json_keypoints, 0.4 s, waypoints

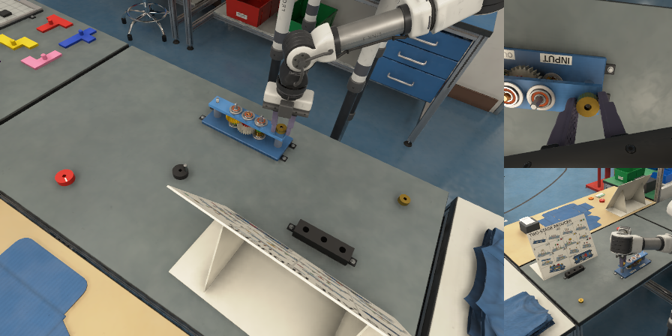R 561 75 77, 0 -1 -100, -33 95 -1, 28. Base. Camera 1132 273 662, -56 -26 -79, -52 85 9
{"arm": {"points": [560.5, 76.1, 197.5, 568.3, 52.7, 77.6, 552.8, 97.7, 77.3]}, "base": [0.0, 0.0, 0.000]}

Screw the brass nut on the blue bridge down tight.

{"arm": {"points": [560.1, 76.8, 197.5, 560.3, 66.1, 77.5, 560.6, 86.1, 77.4]}, "base": [0.1, 0.0, 0.000]}
